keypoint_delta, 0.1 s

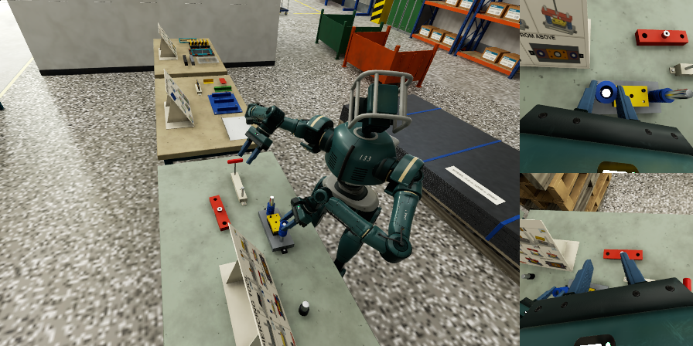R -18 682 896, -54 75 -39, -59 0 81, 50. L 154 886 720, -62 78 -7, -11 0 99, 33. Base. Camera 1024, 4 65 76, 100 -6 0

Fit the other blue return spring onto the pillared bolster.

R500500500 L500530500503500467496500532 B500500500
